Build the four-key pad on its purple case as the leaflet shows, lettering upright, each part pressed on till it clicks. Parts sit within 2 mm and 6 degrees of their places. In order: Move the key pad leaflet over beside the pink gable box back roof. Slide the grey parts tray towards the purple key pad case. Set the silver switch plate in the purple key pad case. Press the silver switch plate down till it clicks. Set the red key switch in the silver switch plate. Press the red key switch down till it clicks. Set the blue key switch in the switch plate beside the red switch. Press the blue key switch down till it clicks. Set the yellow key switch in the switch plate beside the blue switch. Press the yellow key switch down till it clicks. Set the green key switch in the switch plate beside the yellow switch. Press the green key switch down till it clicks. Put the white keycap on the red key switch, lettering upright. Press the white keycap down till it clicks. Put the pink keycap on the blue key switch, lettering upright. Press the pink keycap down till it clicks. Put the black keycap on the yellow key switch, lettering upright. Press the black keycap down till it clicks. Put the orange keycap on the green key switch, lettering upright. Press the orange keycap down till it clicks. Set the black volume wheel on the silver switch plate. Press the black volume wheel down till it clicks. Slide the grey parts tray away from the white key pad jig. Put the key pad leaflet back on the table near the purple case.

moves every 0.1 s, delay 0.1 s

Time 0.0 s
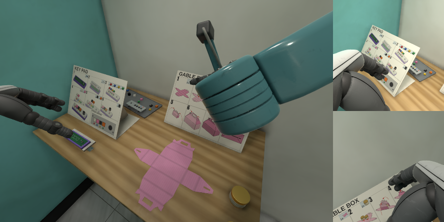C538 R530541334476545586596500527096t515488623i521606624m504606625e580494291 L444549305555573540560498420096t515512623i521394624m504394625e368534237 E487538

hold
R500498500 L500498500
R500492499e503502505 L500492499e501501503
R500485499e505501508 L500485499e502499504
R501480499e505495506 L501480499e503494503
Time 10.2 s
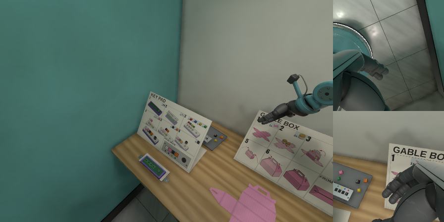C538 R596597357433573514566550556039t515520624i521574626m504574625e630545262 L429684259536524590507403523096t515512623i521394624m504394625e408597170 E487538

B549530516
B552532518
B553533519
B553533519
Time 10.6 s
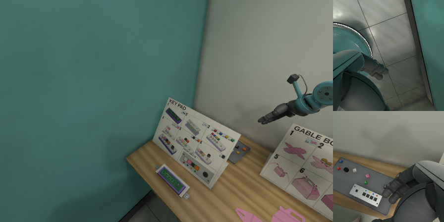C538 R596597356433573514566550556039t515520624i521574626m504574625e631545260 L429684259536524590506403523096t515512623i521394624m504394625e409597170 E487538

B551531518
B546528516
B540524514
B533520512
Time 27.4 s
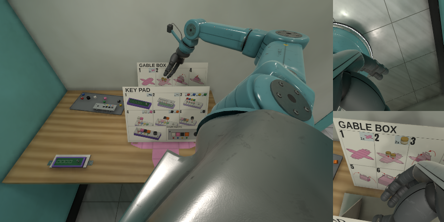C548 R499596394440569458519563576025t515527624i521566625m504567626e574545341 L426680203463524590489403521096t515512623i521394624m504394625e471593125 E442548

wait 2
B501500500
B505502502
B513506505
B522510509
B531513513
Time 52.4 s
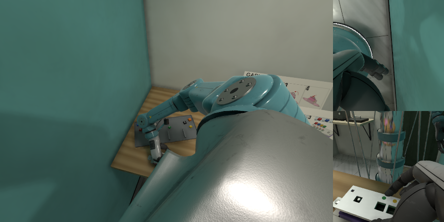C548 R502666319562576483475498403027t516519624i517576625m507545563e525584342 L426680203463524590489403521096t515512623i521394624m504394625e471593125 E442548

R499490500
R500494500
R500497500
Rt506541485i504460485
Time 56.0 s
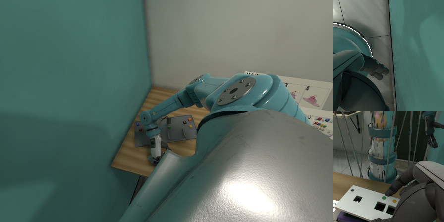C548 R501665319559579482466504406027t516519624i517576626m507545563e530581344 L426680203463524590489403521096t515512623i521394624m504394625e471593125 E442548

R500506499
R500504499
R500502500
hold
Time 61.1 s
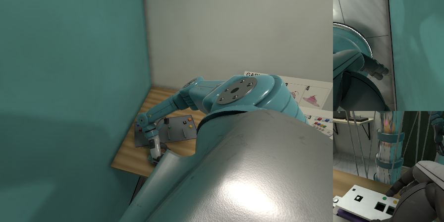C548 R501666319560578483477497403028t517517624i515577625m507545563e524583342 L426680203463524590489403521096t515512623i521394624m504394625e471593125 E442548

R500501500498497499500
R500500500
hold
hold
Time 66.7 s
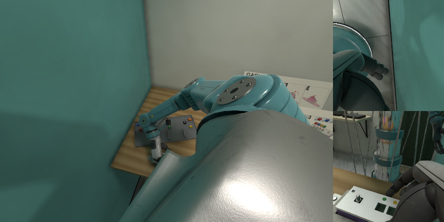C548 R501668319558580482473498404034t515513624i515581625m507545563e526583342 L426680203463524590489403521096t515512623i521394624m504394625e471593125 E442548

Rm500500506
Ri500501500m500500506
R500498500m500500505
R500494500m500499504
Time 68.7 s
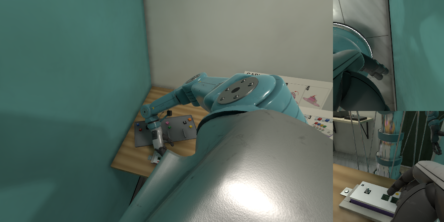C548 R503662328558580482473497404042t515508624i513585625m507543574e527580344 L426680203463524590489403521096t515512623i521394624m504394625e471593125 E442548

R500498500
hold
R500500500
R498498502500505500500t500505500i500495500
R496496506500513500500t500511500i500489500
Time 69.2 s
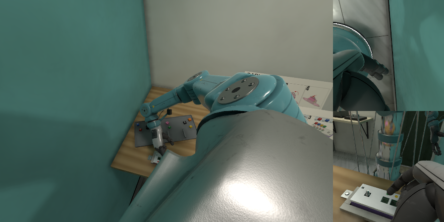C548 R503661328558580482473498404042t515508624i515585625m507543574e528579345 L426680203463524590489403521096t515512623i521394624m504394625e471593125 E442548

R494495511500522500500t500511500i500488500
R491494514500530500500t500510500i500488500
R489494516501534501500t500509500i500494500
R489495517501535501500t500501500i500498500
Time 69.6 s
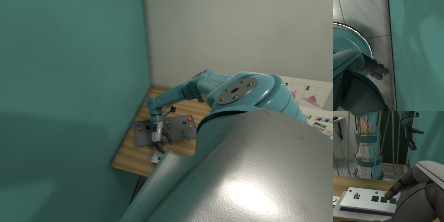C548 R499659332550580466446498416024t515519624i515573626m507543574e533577346 L426680203463524590489403521096t515512623i521394624m504394625e471593125 E442548

R489496517500535500500t501502499i501494499
R489497517500535500500t500501500i500498500
R489498516501535500500i500498500
R489498515501535501500t500506499i500495499m500500499
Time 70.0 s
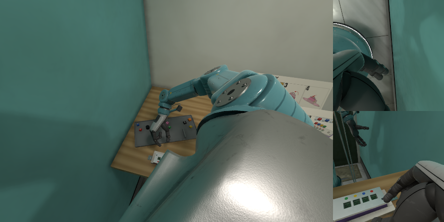C548 R494657338527580446411499454017t515523624i516567625m507543574e543574347 L426680203463524590489403521096t515512623i521394624m504394625e471593125 E442548

R489498515501535501500t500501500i500499500m500500501
R490499515501535500500t500504499i500497499m500501500
R489500514500535500500t500500501i500503501m500501501
R489500513500535501500
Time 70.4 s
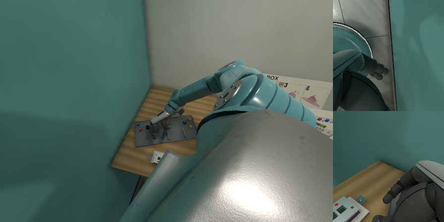C548 R488656345497581441400499505013t515526624i515565625m507543574e554569346 L426680203463524590489403521096t515512623i521394624m504394625e471593125 E442548

R489500513501535500500
R488500513501535500500
R488501511501533500500
R489502509500531500500
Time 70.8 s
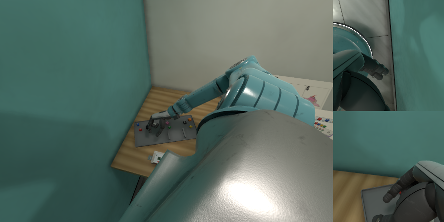C548 R482656352467581451416499554015t515526625i516568626m507544574e561566344 L426680203463524590489403521096t515512623i521394624m504394625e471593125 E442548

R488503509500531500500
R488503511500533499500
R489503512501535499500e511558445
R489503512501535500500e497563438
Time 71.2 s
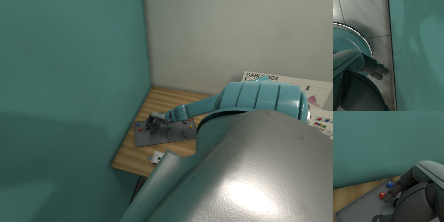C548 R476657357450581470450500586015t515526625i516568626m507544574e569578332 L426680203463524590489403521096t515512623i521394624m504394625e471593125 E442548

R489504512501535500500e481559439
R487505511501533499500
R487505508501529499500
R490504505501520500500
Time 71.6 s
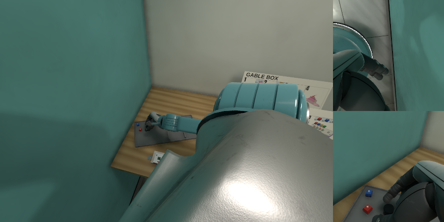C548 R471659363443582498498501600015t515526625i516568626m507544574e563602308 L426680203463524590489403521096t515512623i521394624m504394625e471593125 E442548

R494502503501512500500
R497501501501506500500
hold
hold
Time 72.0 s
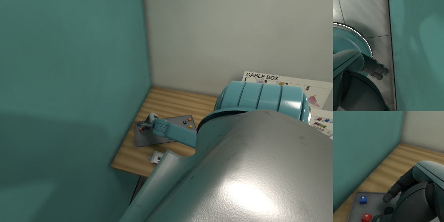C548 R469660365444582511519500598015t515526625i516568626m507544574e554609299 L426680203463524590489403521096t515512623i521394624m504394625e471593125 E442548

hold
R494503501500500499500
R490507502499500497500
R486511502499499495500
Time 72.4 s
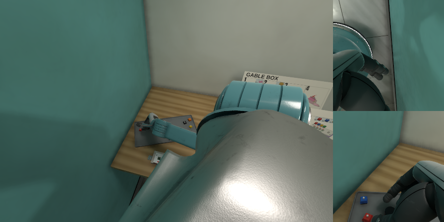C548 R468661366444582511519500598015t515526625i516568626m507544574e552610299 L426680203463524590489403521096t515512623i521394624m504394625e471593125 E442548

R485513502499499495500
R487515502499500495500
R491515501499500495500
R495512500499500496500
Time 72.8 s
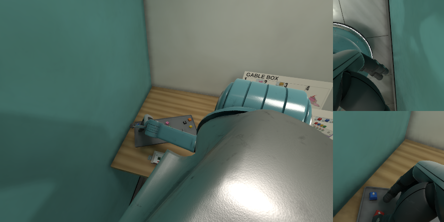C548 R463666366450586509519500598015t515526625i516568626m507544574e544611301 L426680203463524590489403521096t515512623i521394624m504394625e471593125 E442548

R498508500
hold
R500501500
hold
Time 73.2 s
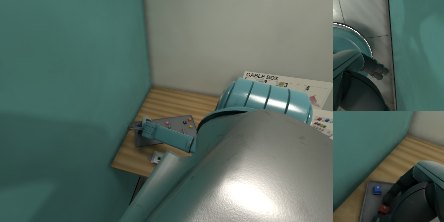C548 R461670366453588509519500598015t515526625i516568626m507544574e541612301 L426680203463524590489403521096t515512623i521394624m504394625e471593125 E442548

hold
Rt500507500i500494500
hold
Rt500506500i500493500
Rt500506500i501493500
Rt500505500i501493500
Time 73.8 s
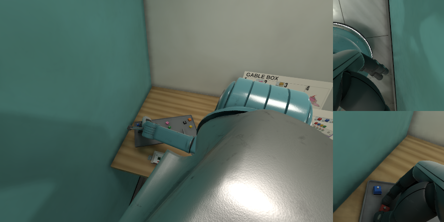C548 R461670366453588509519500598005t515532625i516562626m507544574e541612302 L426680203463524590489403521096t515512623i521394624m504394625e471593125 E442548

Rt500502499i500497499
Rt500505498i500494498m500500499
Rt500508497i501492497m500500497
R500499500
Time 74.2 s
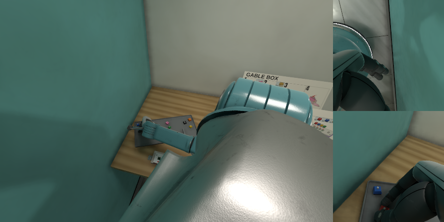C548 R461670366453588509519500598002t515534625i516559626m507544574e541612302 L426680203463524590489403521096t515512623i521394624m504394625e471593125 E442548

R500497500i501492498m500500497
R500494500m500500497
R500491500t501507498m500500497e504498504
R503488495
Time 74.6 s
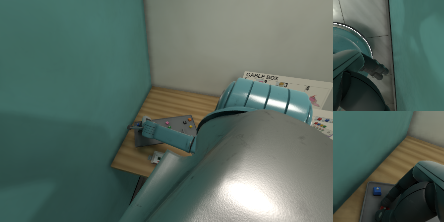C548 R461669366453588509519500598001t515535624i516558626m507544570e541612302 L426680203463524590489403521096t515512623i521394624m504394625e471593125 E442548

R510486486500501499500i501492497m500500497
R517485474
R523487464500502500500
R527490458500503500500i501493498m500500498e532497469
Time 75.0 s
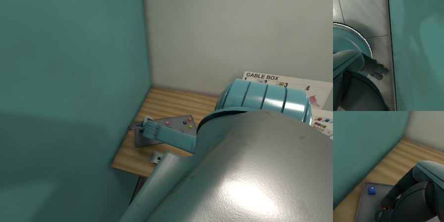C548 R465663360454588509520500598001t515535624i516557626m507544567e547611298 L426680203463524590489403521096t515512623i521394624m504394625e471593125 E442548

R529493456e532494467
R529497455500502500500e531491464
R529500455500503501500e528488462
R528503457
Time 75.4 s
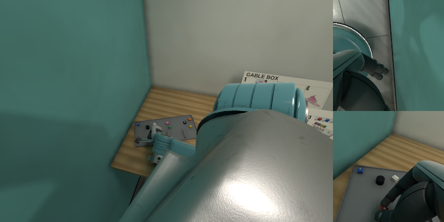C548 R477660342455588511523500597001t515535624i516558626m507544565e561609284 L426680203463524590489403521096t515512623i521394624m504394625e471593125 E442548

R526506460500502500500e524485473
R520508468e520487487
R513508479500501500500e512491493
R507506489
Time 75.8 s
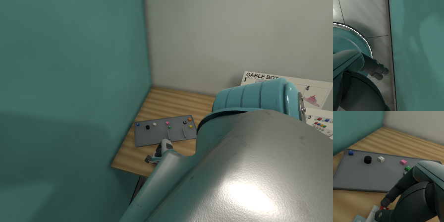C548 R488662325454588513526500596001t515535624i516558626m507544565e571603272 L426680203463524590489403521096t515512623i521394624m504394625e471593125 E442548

hold
hold
R500500500
hold
R500501500500501500500
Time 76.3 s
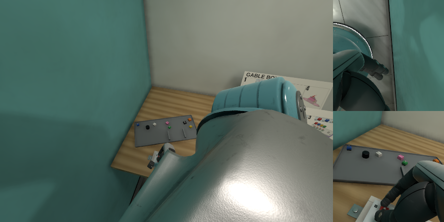C548 R490663322454588513527500596001t515535624i516558626m507544565e572601271 L426680203463524590489403521096t515512623i521394624m504394625e471593125 E442548

R499503499500503500500e496503501
R499504499500504500500e496504504
R499505500e498502507
R500505500e500501507
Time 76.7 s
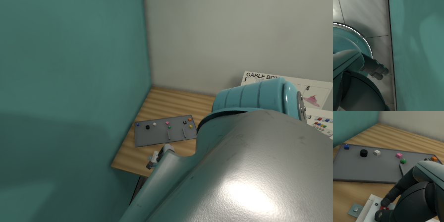C548 R490664322455588515530500595001t515535624i516558626m507544565e571602271 L426680203463524590489403521096t515512623i521394624m504394625e472593125 E442548

R500504500
R500503500
hold
Ri501493498
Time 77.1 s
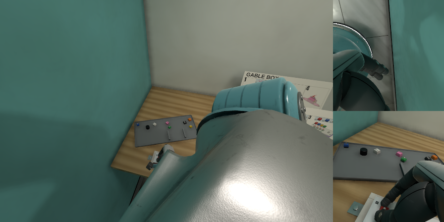C548 R490666322455588515530500595001t515535624i516558626m507544565e571603273 L426680203463524590489403521096t515512623i521394624m504394625e472593125 E442548

Rt501507498
hold
Rt501504499i501496499
Rt499500500i500499500
Rt500499500i500501500
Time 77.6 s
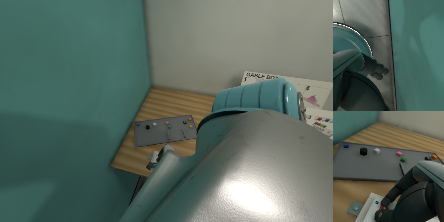C548 R490666322455588515530500595001t515535624i516558626m507544565e571603273 L426680203463524590489403521096t515512623i521394624m504394625e472593125 E442548

Rt500498500i500502500
R500501500t500497500i500502500
Rt500496500i499503500
Rt500490500i499510499m500499503
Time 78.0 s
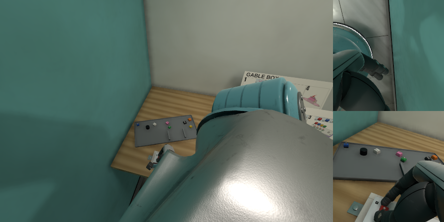C548 R490666322455588515530500595004t516533624i516560626m507544565e571603273 L426680203463524590489403521096t515512623i521394624m504394625e472593125 E442548

Rt500489500i499512499m500498504
Rt499490500i499511499m500498504
Rt499493500m500499504
R500497499t499499500i500501500m499501506
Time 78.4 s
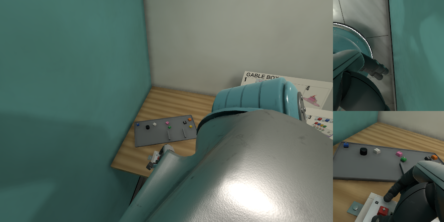C548 R490666322455588515530500595017t516524624i515570625m507542569e571603273 L426680203463524590489403521096t515512623i521394624m504394625e472593125 E442548

R499491498t500505500i501498500m499501504
R499490495502500505500t500510499i501493500m500501499
R500493490504500514500t500503500i500497500m500501501
R501497488506500518500i500501500
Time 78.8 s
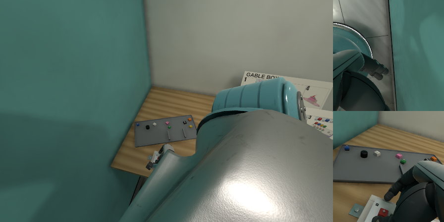C548 R489663321453587515530500595015t515526624i516570625m506543573e572602272 L426680203463524590489403521096t515512623i521394624m504394625e472593125 E442548

R501502489505500516500t500503500i500497500m500500501e508491489
R500506492503500511500t500499500i500499500m500500501e504496499
R500509497t500503499i500496499m500500499
R500510499t500497500i499500500m500500501
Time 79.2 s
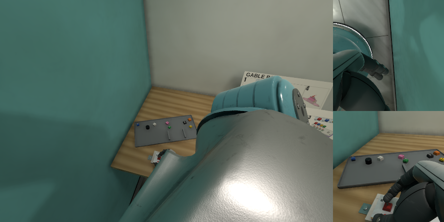C548 R489663317435573521531500595012t515528624i516567625m506543574e576598267 L426680203463524590489403521096t515512623i521394624m504394625e471593125 E442548

R500511499
R501511499i499502501
hold
R501504499i498503502
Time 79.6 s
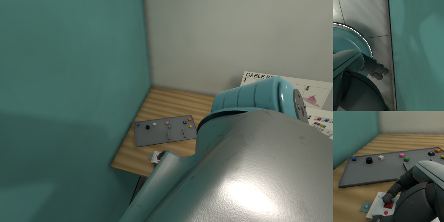C548 R488665317434571522531499595013t515526624i517566624m506543574e575599267 L426681203463523590489403521096t515512623i521394624m504394625e471593126 E442548

R501496498i498504502
R507488500i497504501
R517483504
R522484505i500500499
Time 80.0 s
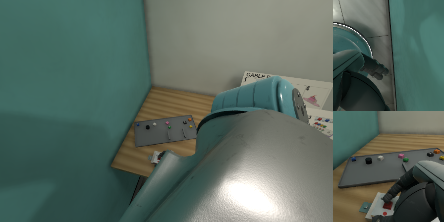C548 R490663317434572521531500595015t515526624i515569626m506543575e577597266 L426680203463524590489403521096t515512623i521394624m504394625e472593125 E442548

R521490504i501499499e518484506
R514495503
R506498502
hold
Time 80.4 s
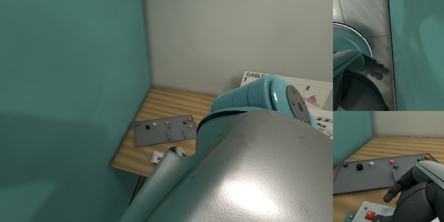C548 R498658318434572521530500595015t515526624i515568625m506543575e584591268 L426680203463524590489403521096t515512623i521394624m504394625e471593125 E442548

hold
R493497512500496500500
R486493526500492500500
R479493539500489501500e498504550
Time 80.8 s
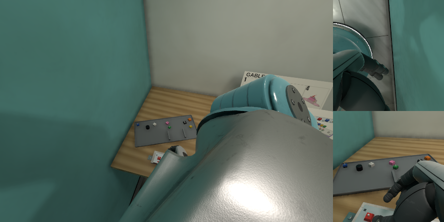C548 R497657320434572520529500596015t515526624i515568625m506543575e584591271 L426680203463524590489403521096t515512623i521394624m504394625e472593125 E442548

R475496546500487501500e494503561
R473499550500486500500e489500565
R473501551500486500500e484497564
R473502550500486500500e480494560
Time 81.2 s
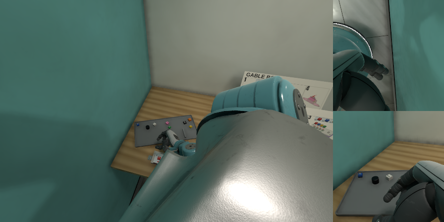C548 R487656338431572507511500599015t515526624i515568625m506543575e582592294 L426680203463524590489403521096t515512623i521394624m504394625e471593125 E442548

R473504550500486500500e476492555
R473505550500486500500e471491551
R473507550500486500500e467492545
R475509547500487500500e464494538
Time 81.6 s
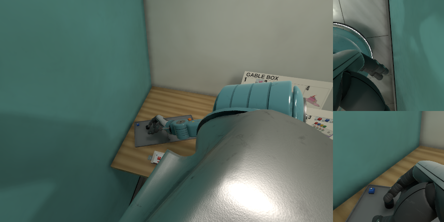C548 R475657360430571492489500599015t515526624i515568625m506543575e572590319 L426680203463524590489403521096t515512623i521394624m504394625e472593125 E442548

R478509542500489501500e463496531
R485508530500492500500
R491506518500495499500
R496503508
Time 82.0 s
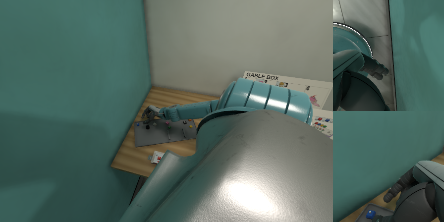C548 R466661377432570481473500596015t515526624i515568625m506543575e557588332 L426680203463524590489403521096t515512623i521394624m504394625e472593125 E442548

R499501502501499500500
hold
R500501499500500500500
hold
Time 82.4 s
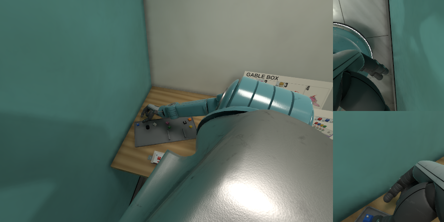C548 R465661379432571479470499596015t515526624i515568625m506543575e554588333 L426680203463524590489403521096t515512623i521394624m504394625e472593125 E442548

R496502498
R491504495
R487507492
R485509491
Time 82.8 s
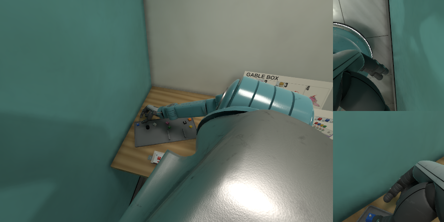C548 R463662378432571479471500596015t515526624i515568625m506543575e553589333 L426680203463524590489403521096t515512623i521394624m504394625e472593125 E442548

R487512493
R491513496
R496511497
R499507498499499500500
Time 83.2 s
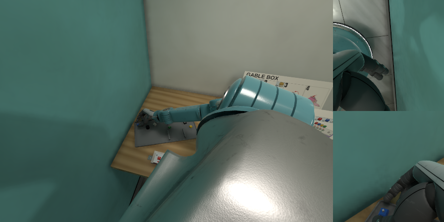C548 R458667375432571479470500596015t515526624i515568625m506543575e548593330 L426680203463524590489403521096t515512623i521394624m504394625e472593125 E442548

R501504497
R502501495
R502500493
R502499493
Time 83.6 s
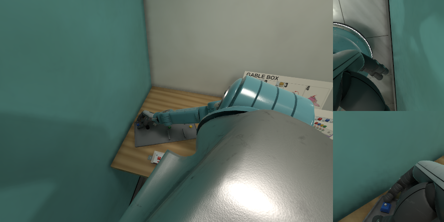C548 R458669373433570478470501595015t515526624i515568625m506543575e547595329 L426680203463524590489403521096t515512623i521394624m504394625e472593125 E442548

R502500494
R503499494
R504493499
R507487504
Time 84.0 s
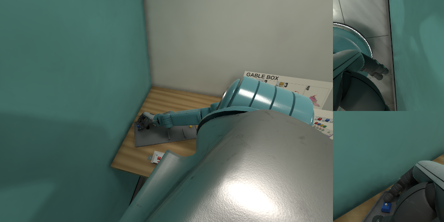C548 R459669371433571478470501595015t515526624i515568625m506543575e550595328 L426680203463524590489403521096t515512623i521394624m504394625e472593125 E442548

R512485509
R516486512
R514490510500500500500
R509495507
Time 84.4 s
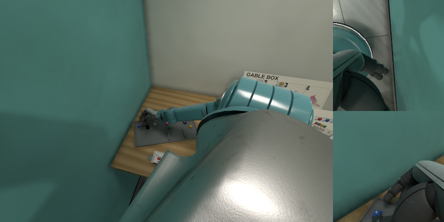C548 R464663374433571478470501595015t515526624i515568625m506543575e555589331 L426680203463524590489403521096t515512623i521394624m504394625e472593125 E442548

R505499504
hold
R500500500
hold
